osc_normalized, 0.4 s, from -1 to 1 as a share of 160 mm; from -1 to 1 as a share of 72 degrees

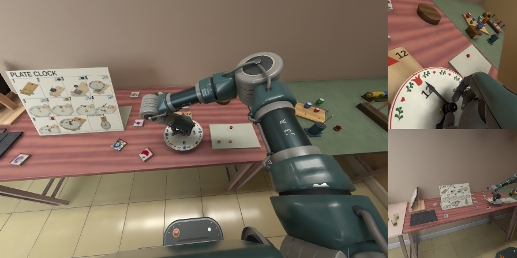R 498 10 49, 0 1 -100, 22 -98 -1, 12, tips 18 27 107, 18 64 108, 7 44 64, -10 42 57, -22 41 52. Base. Head -5 52. Camera 129 -7 542, 62 -5 -79, -8 -100 0

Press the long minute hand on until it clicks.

[0.002, 0.004, 0.032, 0.000, 0.000, 0.000, 0.74, 0.000, 0.005, -0.008, 0.000, 0.000, 0.000, 0.000, -0.001, 0.039, 0.000, -0.010, 0.025, 0.006, -0.009, 0.024, 0.000, 0.000, 0.000, 0.000, 0.000]
